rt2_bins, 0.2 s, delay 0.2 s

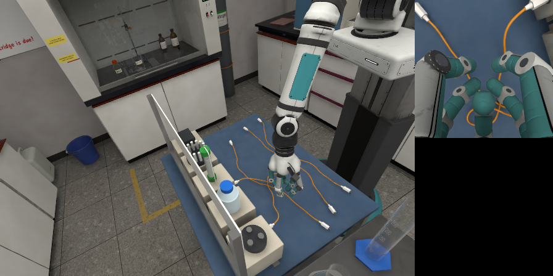R 552 320 97, 8 28 -96, 44 -87 -22, 24, tips 0 -28 146, 27 -9 147, 6 9 146, 12 -17 93, -11 -3 147. Base. Camera 799 718 775, -4 -75 -66, -96 20 -18

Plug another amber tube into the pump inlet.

0 119 139 127 146 137 151 216 128 128 128 128 128 128 128 128 128 128 128 128 128 128 128 128 128 128
